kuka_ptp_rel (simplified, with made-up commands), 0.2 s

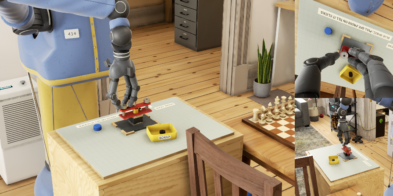R joints 120 25 -112 110 -73 22 63, 704 -57 122, 0 -1 -100, -34 94 -1, 25, tips 0 -24 176, 15 23 178, -15 23 178. Torso joints 525. Camera 2249 -754 894, -81 42 -41, 47 88 -1

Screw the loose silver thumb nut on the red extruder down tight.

PTP_REL {A1 1.18, A2 -0.42, A3 -1.75, A4 0.13, A5 1.87, A6 0.56, A7 -20.07}
